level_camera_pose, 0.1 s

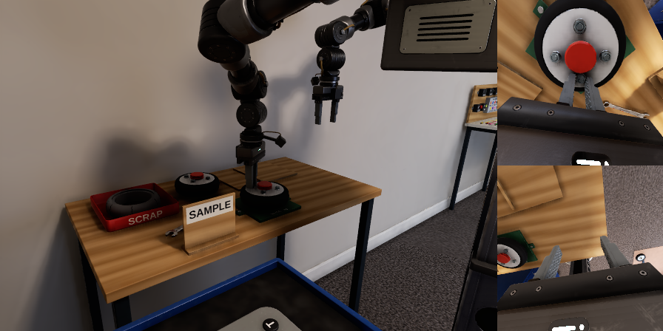R 280 188 1141, 0 100 0, 80 0 60, 70. L 12 341 898, 0 100 -1, -38 0 -92, 19. Base. Camera 1255, 0 30 95, 100 -1 0
R570547535500600500580500560070 L503585475500600499462500408019 B500500500

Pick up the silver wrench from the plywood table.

L503581474
